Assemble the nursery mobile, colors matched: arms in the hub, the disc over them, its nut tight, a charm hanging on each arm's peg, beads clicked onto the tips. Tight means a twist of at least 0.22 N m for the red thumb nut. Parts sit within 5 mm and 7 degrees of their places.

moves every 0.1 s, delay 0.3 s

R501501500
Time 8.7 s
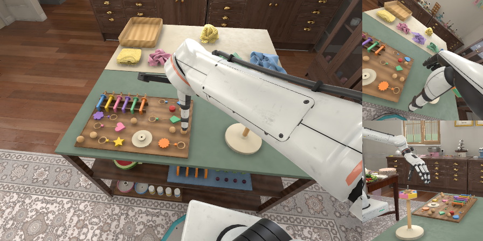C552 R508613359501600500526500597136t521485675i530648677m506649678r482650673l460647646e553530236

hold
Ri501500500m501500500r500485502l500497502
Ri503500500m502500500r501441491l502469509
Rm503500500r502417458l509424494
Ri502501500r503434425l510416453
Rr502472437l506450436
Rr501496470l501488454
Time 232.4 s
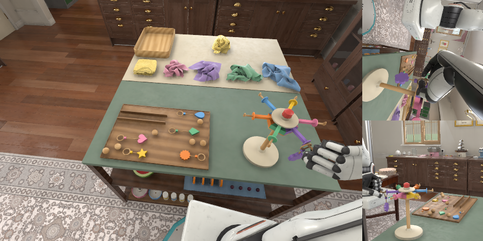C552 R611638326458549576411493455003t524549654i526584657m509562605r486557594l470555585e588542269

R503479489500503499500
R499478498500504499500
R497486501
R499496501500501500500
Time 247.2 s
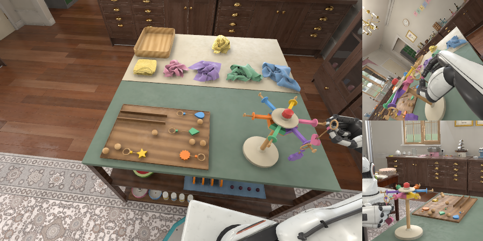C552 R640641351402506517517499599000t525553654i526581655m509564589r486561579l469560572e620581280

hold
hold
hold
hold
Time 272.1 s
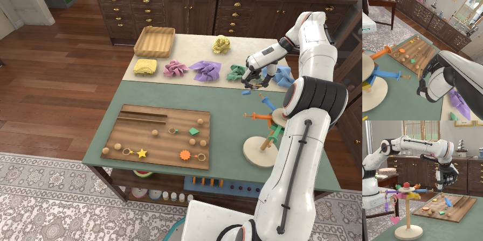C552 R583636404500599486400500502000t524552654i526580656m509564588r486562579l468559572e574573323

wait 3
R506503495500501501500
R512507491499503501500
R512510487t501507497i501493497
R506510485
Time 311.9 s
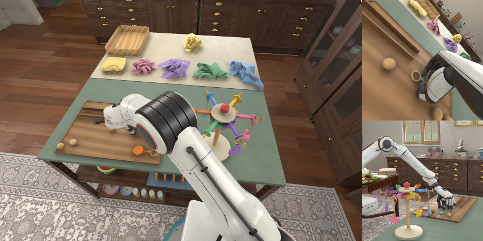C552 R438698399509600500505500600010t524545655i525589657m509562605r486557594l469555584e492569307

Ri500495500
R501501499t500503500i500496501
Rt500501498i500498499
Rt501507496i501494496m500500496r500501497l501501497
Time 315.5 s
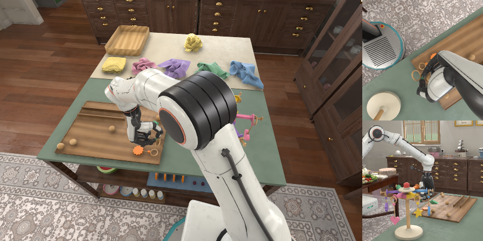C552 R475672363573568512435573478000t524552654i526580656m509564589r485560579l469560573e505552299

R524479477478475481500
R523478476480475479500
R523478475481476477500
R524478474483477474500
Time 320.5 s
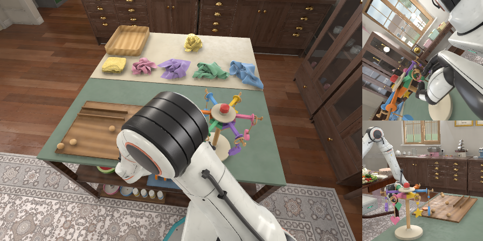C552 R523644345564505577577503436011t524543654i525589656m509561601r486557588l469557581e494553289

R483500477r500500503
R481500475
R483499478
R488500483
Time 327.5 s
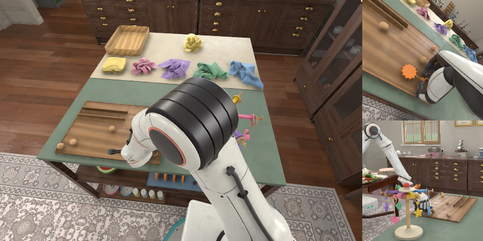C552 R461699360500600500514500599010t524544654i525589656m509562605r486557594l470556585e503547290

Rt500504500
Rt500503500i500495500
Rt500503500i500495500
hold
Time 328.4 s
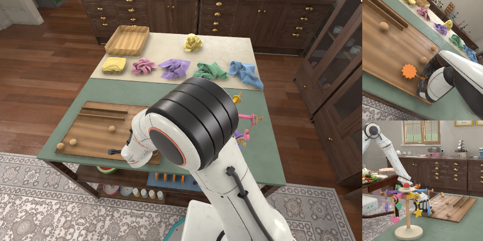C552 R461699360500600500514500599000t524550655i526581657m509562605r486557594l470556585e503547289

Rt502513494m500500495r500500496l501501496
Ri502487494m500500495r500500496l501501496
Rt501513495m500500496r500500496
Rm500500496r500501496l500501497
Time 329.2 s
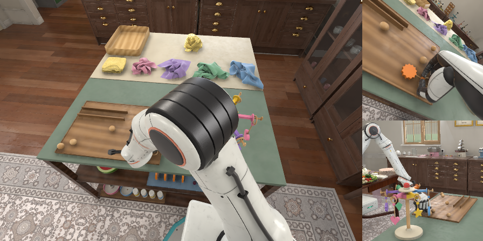C552 R461699360500600500514500599000t524552654i526580656m509562595r486557585l470557577e503547289

R501485499m500501497r499502498l500501498
R501473499
R502464500500500498500
R504457503501500491500m500501500r500502499
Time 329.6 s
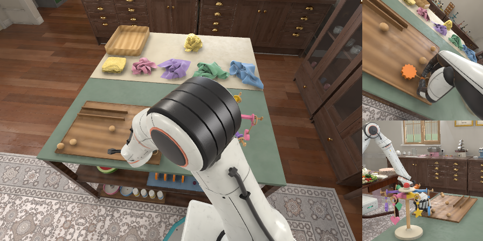C552 R462698360500600500514500599000t524552654i526580656m509562591r486558581l469559574e503547289

R507456505501500483500
R512460507501499474500
R517466509501498468500
R521471509501498465500
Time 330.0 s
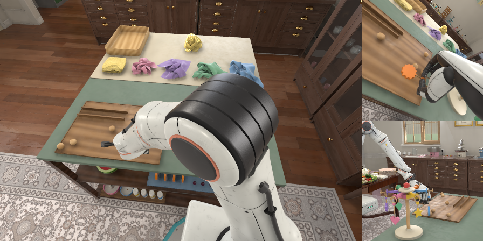C552 R463680361508600502514497599000t524552654i526580656m509564589r486561580l469559573e510540282

R524472509499499464500
R525470509497499465500
R525467509495500465500
R523462510494502465500
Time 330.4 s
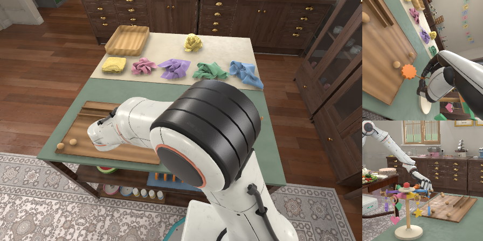C552 R473664365552585504509490599000t524552654i526580656m509564589r486561579l469559572e506542281

R519460511493503466500
R516462511494505467500
R517466511494506467500
R521476509495506470500
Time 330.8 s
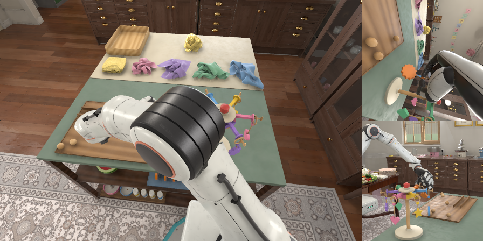C552 R485646369586551498506495600000t524552654i526580656m509564589r486561579l469559572e498549286

R526486507496505475500
R524497503497503483500
R518503500498502490500
R510504499
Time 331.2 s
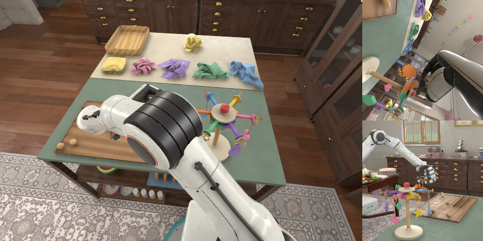C552 R494630373599510487513499599000t524552654i526580656m509564589r486561579l469559572e492558294

hold
hold
hold
R501500500
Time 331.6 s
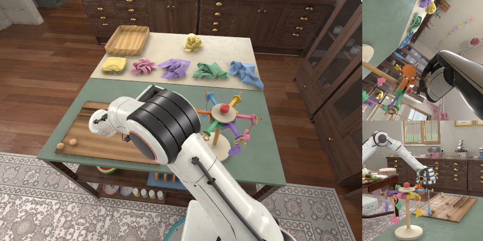C552 R500630373599498485515500599000t524552654i526580656m509564589r486561579l469559572e492560298

hold
hold
hold
hold
hold
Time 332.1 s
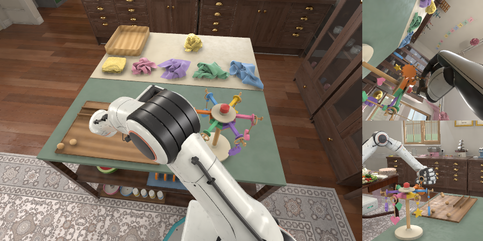C552 R500630374599497485515500599000t524552654i526580656m509564589r486561579l469559572e492561298

hold
R503510500506500502500
R507519501511501504500
R513519500510501504500i503487492
R518512498
R519508496502500501500
R517506497
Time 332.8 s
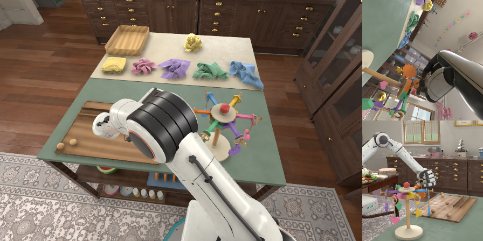C552 R502635374599503484516491598000t524552654i526580656m509564589r486561579l469559572e491562299

R515506497
R513506497
R510507498
R507508499
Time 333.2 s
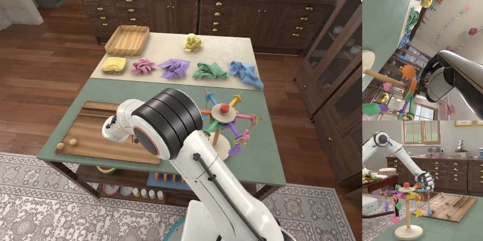C552 R509639373599504484516488598000t525552654i527580656m509564589r486561579l469559572e493561300

R503506499
hold
hold
hold
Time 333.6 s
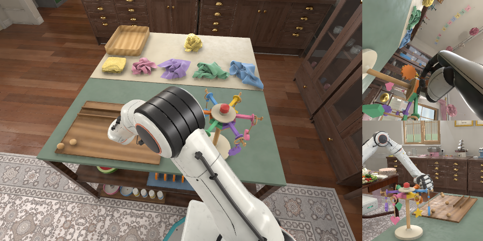C552 R513642372599504484516488598000t525552654i527580656m509564589r486561579l469559572e494561301

hold
hold
Rt501506498i500493497
Rt500501500i500499500
Rt500499500i500501500
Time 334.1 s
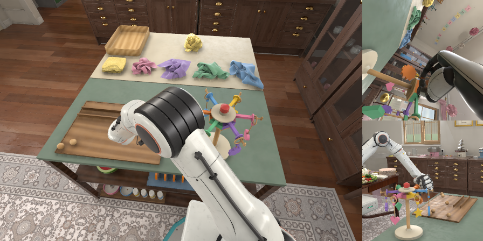C552 R513642372599505484516488598000t524552654i527580656m509564589r486561579l469559572e494561301

Rt500498500i501502500
Rt500498499i500502499
Rt500497499i500502499
Rt500494500i499507500m500499506r500498505l501498503
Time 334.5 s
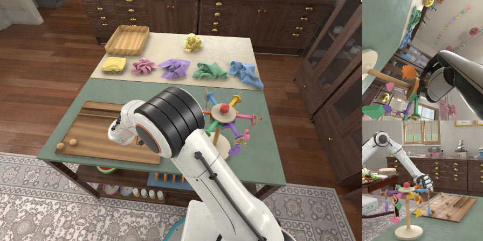C552 R513642372599504484516488598001t524550654i527581657m509564589r486561579l469559572e494561301

Rt500495501m500499508l501496505
Ri498505501m500500508r500498509l501498507
Rm500500508r500498507l500499504
Rm500499507r500500505l500500503
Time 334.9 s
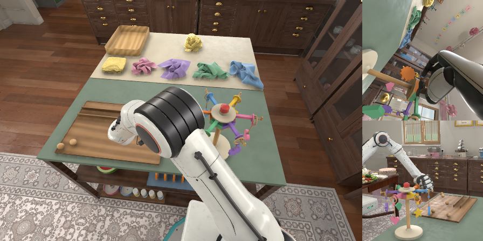C552 R513642372599504484516488598006t524547654i526585656m509563591r486560581l469559573e494561301

Rm499499505r500500503l500500502
R495500500r500500503l501500502
R483498502499500500500m500500502l501500502
R473491502497500499500r500499502l501500503
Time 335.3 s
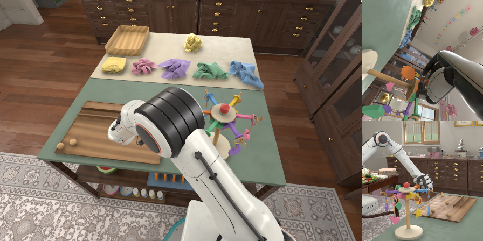C552 R513642372599504484516488598011t524544655i525590657m509562603r486558590l469556580e494561301

R469481501494499498500
R471476500492499497500
R477478500493499497500
R486487500496499498500
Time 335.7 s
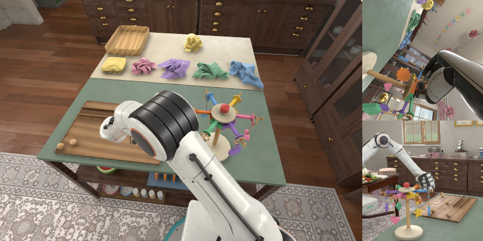C552 R504639373599503484516491598011t524544655i525590657m509562605r486557593l470556584e492563300

R495494500498500499500
hold
hold
hold
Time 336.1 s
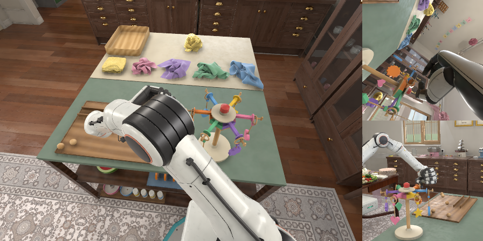C552 R496631374599498486514499599011t524544655i525590657m509562605r486557594l470556584e490563298

R501501499i500499500
Rt501504499i501495498m500500499r500501498l500500499
Rt500502500i500497500m499500500r500501500l500499500
Rt501503499i501497499r500500499
Rt501507497i501493497m500500496r500500497l501500497
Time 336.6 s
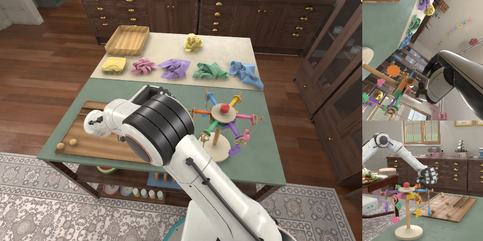C552 R495630374599498485515500599011t524544655i525590657m509562605r486557594l470556584e490563298

Rt500499500i500499500m500500501r500500501l501500500
Rt500502499i500496499m500500499r500500499l500501499
Rt499497502i499503502m500501503r500500502l500500502
hold
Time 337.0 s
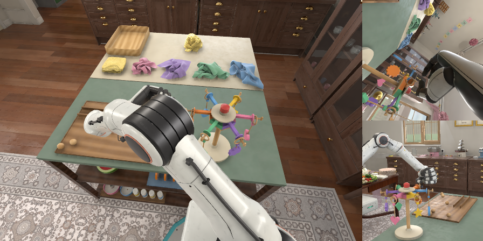C552 R495630374599498485515500599001t525550652i526583654m509561602r486557591l470555582e490563298

hold
Rm499495499
Rm499501505
Rm499502506
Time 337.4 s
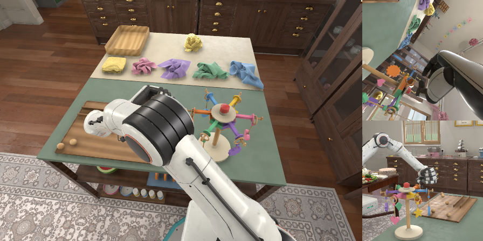C552 R495630374599498485515500599005t524548654i525586657m509562605r486557593l470555584e490563298

Rm499502506
Rm500502506
Rm500502506
Rm500502506
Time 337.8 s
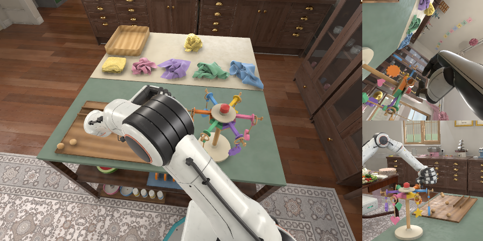C552 R495630374599498485515500599006t524547654i525587657m508561609r486557593l470555584e490563298

Rm499503506
Rm499503506
Rm500503506
Rm500503506
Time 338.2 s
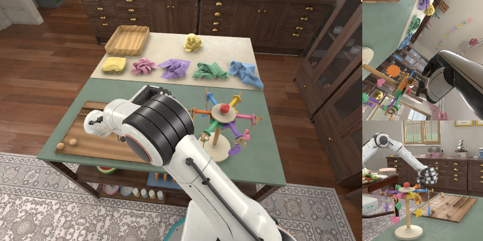C552 R495630374599498485515500599007t524547655i525588657m508562616r486557593l470555584e490563298

Rm500504506
R500499499m499504506
R497490499501499505500m499504506
R496481499502498511500m500504506
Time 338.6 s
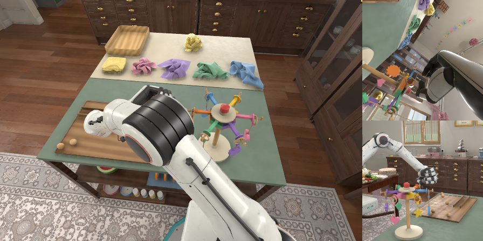C552 R495630374599498485515500599009t524547654i525588657m508565624r486557593l470555584e490563298

R508479498504498519500m500504506
R522483497505499525500m500505506
R529487496505500530500m499505506
R528491496505500532500m500505506
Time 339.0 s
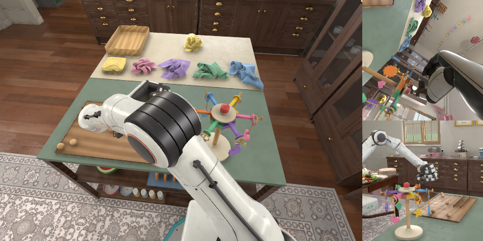C552 R494626374599505487513499599011t524547654i525588657m507569630r486557593l470555584e492559295

R528493497506501533500m500506506
R527496497507501534500m500506506
R525500497507501533500m500506505
R525504496507500528500m500506505
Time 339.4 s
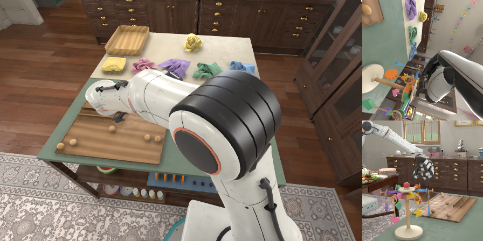C552 R505623373585551490514497599014t524547655i525587657m507575639r486557593l470555584e511540284

R524508496505500520500m500504504
R520509496503499511500m500503504
R514507498m500502504
hold
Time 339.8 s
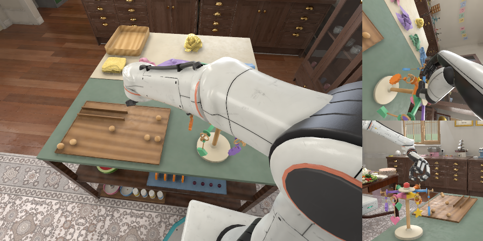C552 R514625372555583495517495598017t524547655i525588657m507581645r486557593l470555584e533530267

R502501499m500502503
Rm500502503
Rm500502503
Rm500501503
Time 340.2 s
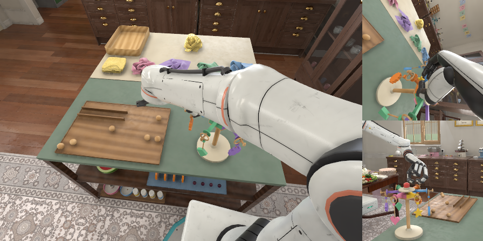C552 R519628371550587497516494599017t524547655i525587657m506583649r486557593l470555584e538529261

R501501500m500501503
Rm500501503
Rm501502503
Rm501502503
Rm500502503
Rm500501503
Rm500501503
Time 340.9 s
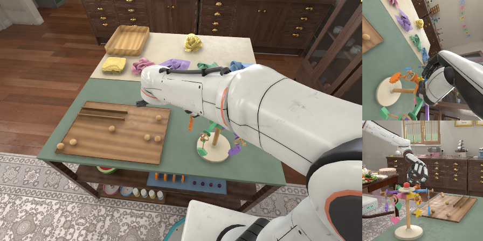C552 R519628371550586497516494599018t524547654i525587657m506586655r486557593l470555584e538529261

Rm501501503
Rm501502503
Rm500502503
Rm500502503
Rm500501503
Rm500502503
Rt498500502i500502502
Rt501496507i499512512m501506504
